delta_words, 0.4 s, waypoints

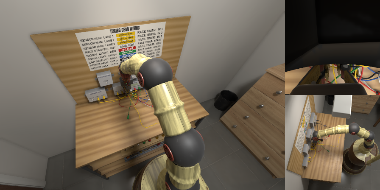R -128 703 663, -6 99 15, 93 0 38, 12. Base. Head -22 48. Camera 778, 0 74 67, 100 0 0

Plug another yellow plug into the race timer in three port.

R left 5 up 3 away 9 tipaway 2 close 12 B500500500 E501500
